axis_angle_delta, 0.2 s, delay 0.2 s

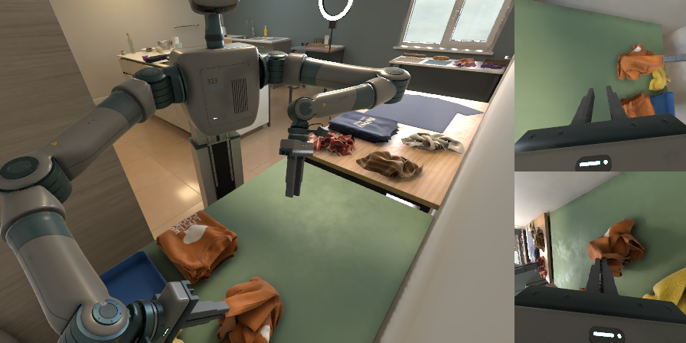R 657 -300 143, -8 70 -70, 9 -70 -71, 3. L 480 33 210, 34 -33 -88, 24 -87 43, 30. Base. Camera 931 -342 699, -72 40 -57, 51 86 -4

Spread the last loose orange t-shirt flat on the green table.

right position: -0.6 1.4 3.6; rotation: -0.72 -0.02 0.69 4.7; gripper: 0.6
left position: 0.0 0.0 0.0
base: 0.0 0.0 0.0
